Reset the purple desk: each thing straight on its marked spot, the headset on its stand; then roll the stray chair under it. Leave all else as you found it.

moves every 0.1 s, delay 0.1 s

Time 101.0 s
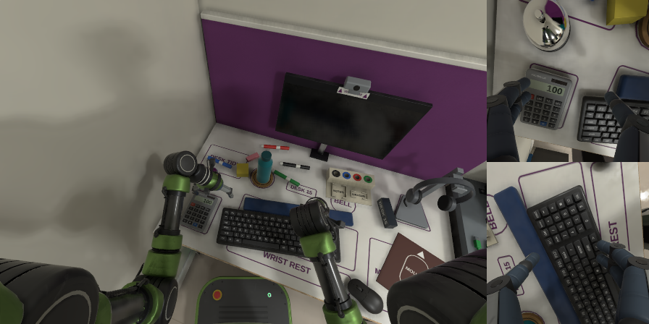C557 R559689304519598491455500411087t500448645i512551646m488551647e566652212 L475693339500599512599501486112t500566645i512436647m488436646e447657252 E500557

hold
L503499499500500499500
hold
hold
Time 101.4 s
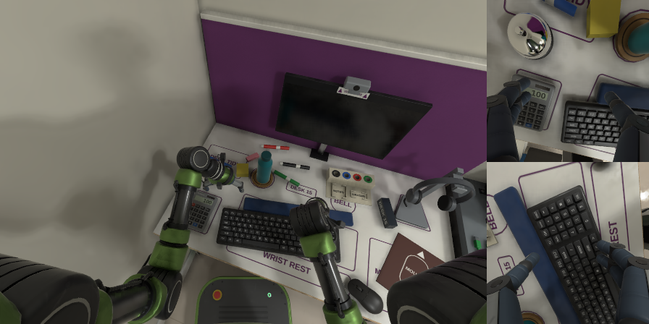C557 R559689304519598491455500411087t500448645i512551646m488551647e566652213 L483691342501599512599501488112t500566645i512436647m488436646e449657255 E500557

B499499499
B496496491
B489490475
B481484457
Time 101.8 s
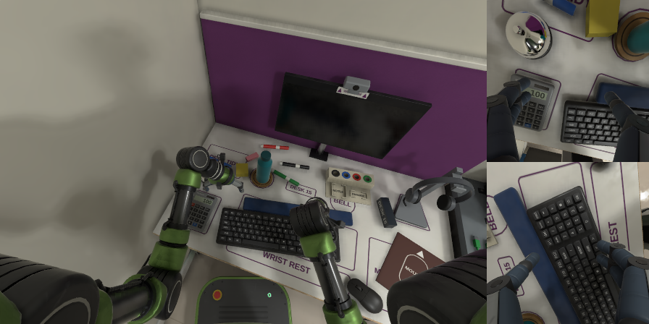C557 R560689304519598491455500411087t500448645i512551646m488551647e567652212 L483691341501599512599500488112t500566645i512436647m488436646e449657255 E500557

L503498497 B474479443
B471476435
B469474431
B470476434
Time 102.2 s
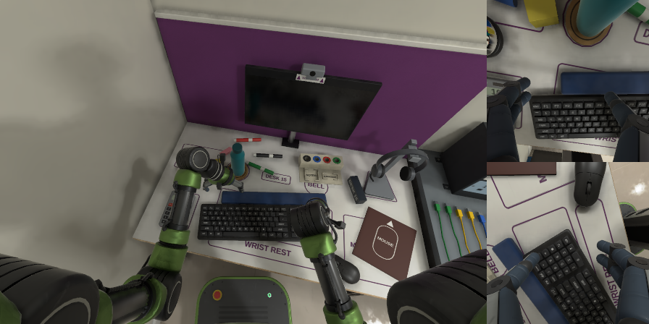C557 R560689303519598491455500411087t500448645i512551646m488551647e566652212 L483691341501599512599500488112t500566645i512436647m488436646e449657254 E500557

B474479442
B480484455
B488489471
hold
